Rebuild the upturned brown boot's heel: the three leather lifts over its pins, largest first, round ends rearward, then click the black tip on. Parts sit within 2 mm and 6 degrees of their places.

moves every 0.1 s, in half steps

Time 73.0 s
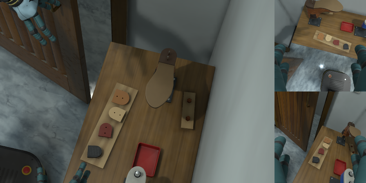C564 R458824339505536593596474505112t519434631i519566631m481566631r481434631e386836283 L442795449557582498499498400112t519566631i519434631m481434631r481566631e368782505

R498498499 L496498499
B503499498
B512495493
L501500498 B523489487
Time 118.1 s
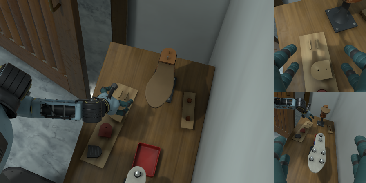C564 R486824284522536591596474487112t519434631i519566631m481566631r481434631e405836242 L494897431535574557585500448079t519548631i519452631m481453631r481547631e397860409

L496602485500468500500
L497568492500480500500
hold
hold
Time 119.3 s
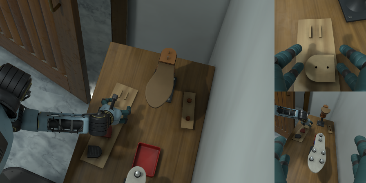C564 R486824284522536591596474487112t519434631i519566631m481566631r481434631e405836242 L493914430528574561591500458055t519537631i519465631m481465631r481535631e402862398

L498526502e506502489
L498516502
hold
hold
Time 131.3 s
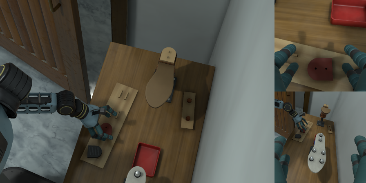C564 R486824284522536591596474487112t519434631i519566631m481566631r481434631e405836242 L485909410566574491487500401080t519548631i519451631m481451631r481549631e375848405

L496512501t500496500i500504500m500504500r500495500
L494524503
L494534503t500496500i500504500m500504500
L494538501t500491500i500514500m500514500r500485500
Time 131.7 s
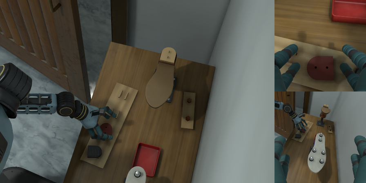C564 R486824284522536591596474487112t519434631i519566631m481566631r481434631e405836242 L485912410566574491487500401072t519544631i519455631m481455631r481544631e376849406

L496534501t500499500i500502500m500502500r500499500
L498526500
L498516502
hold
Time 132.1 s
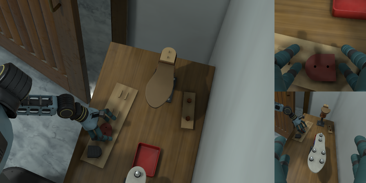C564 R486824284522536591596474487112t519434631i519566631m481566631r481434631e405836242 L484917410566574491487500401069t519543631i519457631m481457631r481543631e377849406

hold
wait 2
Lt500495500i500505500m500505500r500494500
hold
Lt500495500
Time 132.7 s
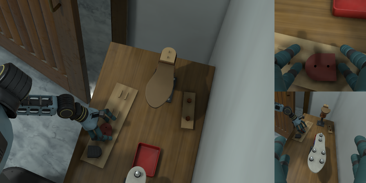C564 R486824284522536591596474487112t519434631i519566631m481566631r481434631e405836242 L484917410566574491487500401064t519540631i519460631m481460631r481540631e377849406

Lt500495500i500505500m500505500r500495500
Li500505500m500505500r500494500
Lt500484497i500525495m500525495r500475495
Lt500493499i500511499m500511499r500489499
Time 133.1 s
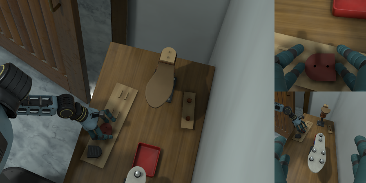C564 R486824284522536591596474487112t519434631i519566631m481566631r481434631e405836242 L484917410566574491487500401048t519532631i519468631m481465631r481534631e377849406

Lt500502500i500497500m500501500r500501500
L500488500m500499500
L500468500m500501500
L501438504
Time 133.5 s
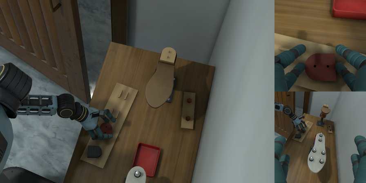C564 R486824284522536591596474487112t519434631i519566631m481566631r481434631e405836242 L485915410566574491487500401050t519534631i519467631m481464631r481536631e376849406

L504410513500502500500
L512388528
L522378547498504500500
L532378565498504500500r500498500
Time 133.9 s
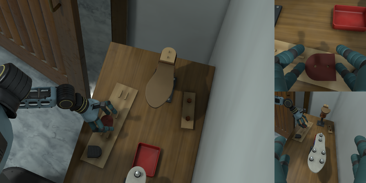C564 R486824283522536591596474487112t519434631i519566631m481566631r481434631e405836242 L486900414566574491486500401052t519534631i519466631m481465631r481536631e375847409

L538382580500504500500
L545390591500504500500
L550398597500504498500e557492600
L553404604500504498500m500502499e566488599
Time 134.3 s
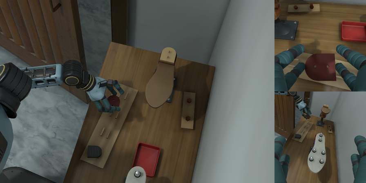C564 R486824284522536591596474487112t519434631i519566631m481566631r481434631e405836242 L493882427566575489483500401052t519534631i519466631m481465631r481535631e381847423

L555408606500504498500
L556408608500504498500m500503499r500497500
L556410608500504498500r500497501
L558410609
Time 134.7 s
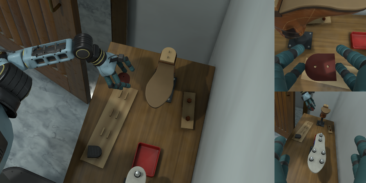C564 R486824284522536591596474487112t519434631i519566631m481566631r481434631e405836242 L502868444565575487481499402052t519534631i519466631m481465631r481535631e393844438

L563412607502504498500m500502500
L571414602
L582420596502504498500
L599432578r500496499
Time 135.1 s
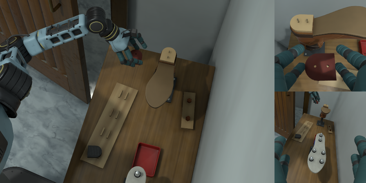C564 R486824284522536591596474487112t519434631i519566631m481566631r481434631e405836242 L513855460565574485478499402052t519534631i519466631m481465631r481535632e408839449

L616452552500502498500m500503500e617440550
L626476523500502500500m500503501e612440537
L625502498502502500500e604444526
L605522487r500497499
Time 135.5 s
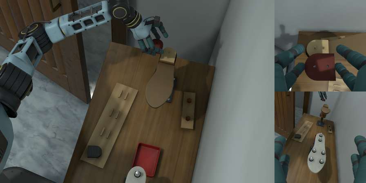C564 R486824284522536591596474487112t519434631i519566631m481566631r481434631e405836242 L533850466564574483476498403052t519534631i519466631m481464631r481534631e426830456

L573534485m500504500
L542534489502500498500
L517526494m500505499
L504514497
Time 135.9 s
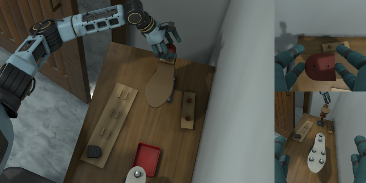C564 R486824284522536591596474487112t519434631i519566631m481566631r481434631e405836242 L542855464565575483476499403052t519534631i519466631m481465632r481535631e433827456

hold
hold
hold
hold
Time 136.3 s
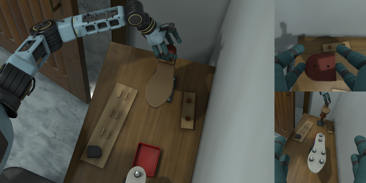C564 R486824284522536591596474487112t519434631i519566631m481566631r481434631e405836242 L543856464565574483476500403052t519534631i519466631m481465631r481535631e433827456

Lr500496500
hold
L494498497
L495498495
Lr500495500
hold
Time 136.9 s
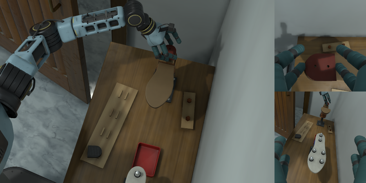C564 R486824284522536591596474487112t519434631i519566631m481566631r481434631e405836242 L542856464565574483476500403052t519534631i519466631m481465631r481535631e433827456

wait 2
L498498500
L498502502
L498504502
L496506499
L496508499
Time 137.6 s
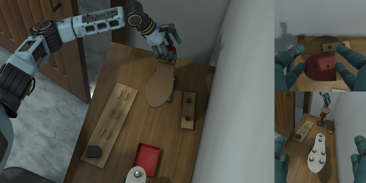C564 R486824284522536591596474487112t519434631i519566631m481566631r481434631e405836242 L543857464565574483476500403052t519534631i519466631m481465631r481535631e433827456

L496510499r500495499
L498514500
L498518500
L498516498
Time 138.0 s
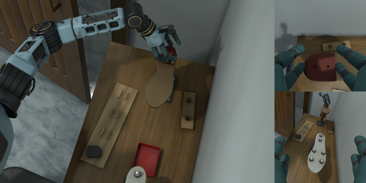C564 R486824284522536591596474487112t519434631i519566631m481566631r481434631e405836242 L542859464565574483476500403052t519534631i519466631m481465631r481535631e433828455

hold
hold
Lr500494500
L496498499
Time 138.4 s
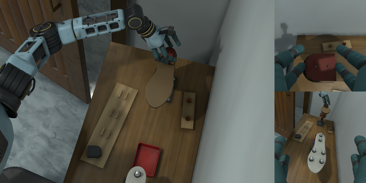C564 R486824284522536591596474487112t519434631i519566631m481566631r481434631e405836242 L543860464565574483476500403052t519534631i519466631m481465631r481535631e433829455

hold
Lt500506500i500494500m500498499r500501500
Lt500512500i500488500m500490500r500509500
L496496499m500488500r500511500
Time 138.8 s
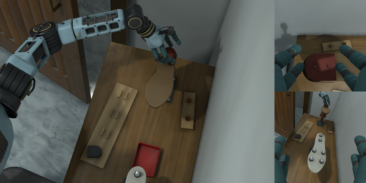C564 R486824284522536591596474487112t519434631i519566631m481566631r481434631e405836242 L542860464565574483476500403067t519542631i519459631m481461631r481539631e433829455

L496494499t500507500i500492500r500510500
L496490499m500495500
L492466499
L482438502500502500500
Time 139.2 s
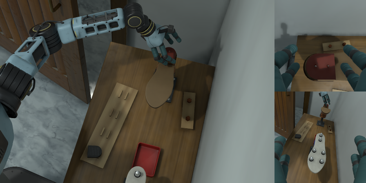C564 R486824284522536591596474487112t519434631i519566631m481566631r481434631e405836242 L542858464565574483475500403076t519546631i519454631m481454631r481546631e433828455

L450424510500510500500
L415428515500520500500
L384454511500530500500
L365482498500538500500e421530490
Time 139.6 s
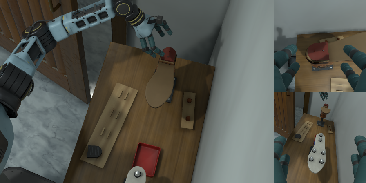C564 R486824284522536591596474487112t519434631i519566631m481566631r481434631e405836242 L529848466563574477465500406076t519546631i519454631m481454631r481546631e427830456

L367514468500542500500e414536481
L379536440500544500500e415538475
L396550414500544500500
L409558395500544500500
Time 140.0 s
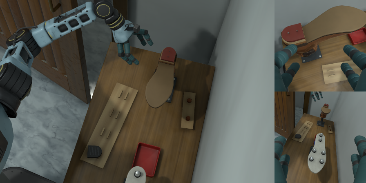C564 R486824284522536591596474487112t519434631i519566631m481566631r481434631e405836242 L511853457557574464445501416077t519546631i519454631m481454631r481546631e413836452

L420564385500544502500
L429566380500546502500
L434568376498546502500
L436568375498546500500
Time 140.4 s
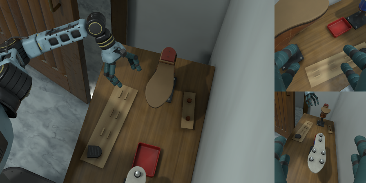C564 R486824284522536591596474487112t519434631i519566631m481566631r481434631e405836242 L500864438546575452427501431077t519546631i519454631m481454631r481546631e404841446

L436568375498546500500
L436568375498546500500
L438568375498546500500
L438568375498544502500
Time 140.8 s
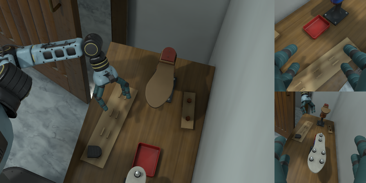C564 R486824284522536591596474487112t519434631i519566631m481566631r481434631e405836242 L490875419533574442413501451077t519546631i519454631m481454631r481546631e397844441

L438568375498544502500
L438570377498546500500
L437576379500546500500
L440584385500546500500
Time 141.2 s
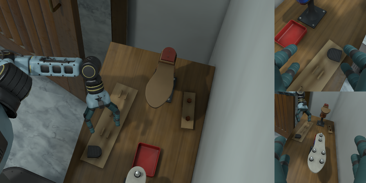C564 R486824284522536591596474487112t519434631i519566631m481566631r481434631e405836242 L481886399518575436404500473077t519546631i519454631m481454631r481546631e394845438

L445594396500544500500
L453602411498542500500
L466600437498538500500
L479588463500530500500
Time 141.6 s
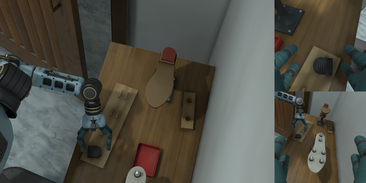C564 R486824284522536591596474487112t519434631i519566631m481566631r481434631e405836242 L474902386504574433400500495077t519546631i519454631m481454631r481546631e397848435

L488560482
L493534493502510500500
hold
L496504499500502500500
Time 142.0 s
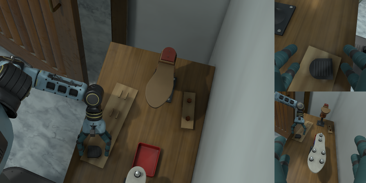C564 R486824284522536591596474487112t519434631i519566631m481566631r481434631e405836242 L473908385500574433400500501077t519546631i519454631m481454631r481546631e400850435

hold
hold
L498512502t500495500i500504500m500504500r500496500
L497524504t500490500i500515500m500515500r500485500
L496536503t500496500i500504500m500504500r500496500
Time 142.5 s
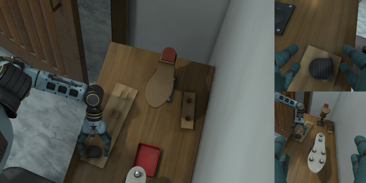C564 R486824284522536591596474487112t519434631i519566631m481566631r481434631e405836242 L473909385500574433400500501068t519542631i519458631m481458631r481542631e400850435

L496540503t500488499i500518498m500518498r500482498
L496536501t500502500i500496500m500496500r500504500
L498528502t500504500r500505500
hold
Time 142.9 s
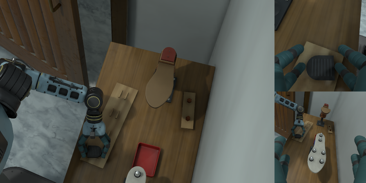C564 R486824284522536591596474487112t519434631i519566631m481566631r481434631e405836242 L473915385499574433400500501060t519539631i519463631m481463631r481538631e401851433

Lt500503500
hold
L498500500
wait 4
L500500502
hold
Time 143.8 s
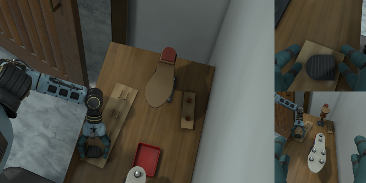C564 R486824284522536591596474487112t519434631i519566631m481566631r481434631e405836242 L473916385500574433400500501067t519542631i519458631m481458631r481542631e401851433

hold
hold
Lt500495500i500505500m500505500r500496500
hold
Lt500495500r500495500
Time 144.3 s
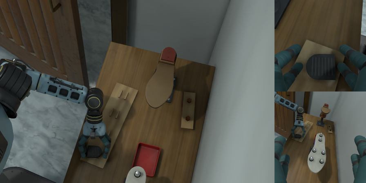C564 R486824284522536591596474487112t519434631i519566631m481566631r481434631e405836242 L473916385500574433400500501061t519539631i519461631m481461631r481539631e401851433

Lt500495500i500505500m500505500r500495500
Lt500496500i500505500m500505500r500495500
Lt500496500i500507499m500507499r500494499
Lt500484497i500524495m500524495r500476495
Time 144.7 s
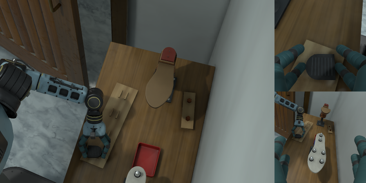C564 R486824284522536591596474487112t519434631i519566631m481566631r481434631e405836242 L473916386500574433400500501051t519534631i519467631m481466631r481534631e401851433

Lt500494500i500509499m500509499r500491499
L498496500t500503501i500495501m500499500r500499500
L498478500i500488502r500500501
L500454502r500499500
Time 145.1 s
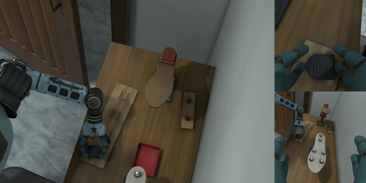C564 R486824284522536591596474487112t519434631i519566631m481566631r481434631e405836242 L473916385500574433400500501043t519531631i519471631m481466631r481534631e401851433

L503424510500492500500t500502500r500499500
L509400521500482500500
L519386541500472500500m500502500
L527384558500464500500r500498499
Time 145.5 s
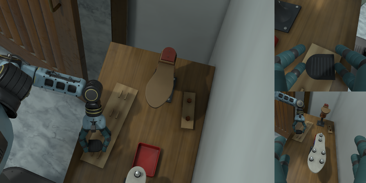C564 R486824284522536591596474487112t519434631i519566631m481566631r481434631e405836242 L475902388505575434400500493049t519533631i519467631m481466631r481534631e397848436

L536390577498460500500
L544400593498458500500m500502500
L551410604498458500500
L554418610500458500500m500503500r500498500
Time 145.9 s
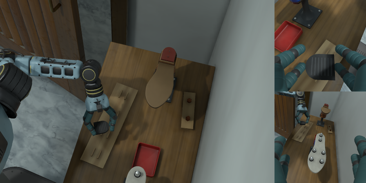C564 R486824284522536591596474487112t519434631i519566631m481566631r481434631e405836242 L481886402519574436404500472049t519533631i519467631m481466631r481534631e395844439

L556424614500458500500
L555428616500458500500
L555430618500458500500
L555432618500456498500r500497500
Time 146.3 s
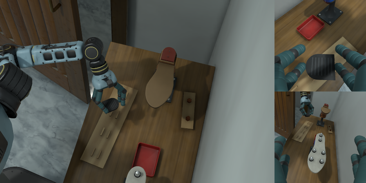C564 R486824284522536591596474487112t519434631i519566631m481566631r481434631e405836242 L491875420532574442413499451049t519533631i519467631m481466631r481534631e398843442

L557430618500456498500
L557430618500456498500m500503500
L557430618500458500500r500497500
L559430619500458498500m500504499
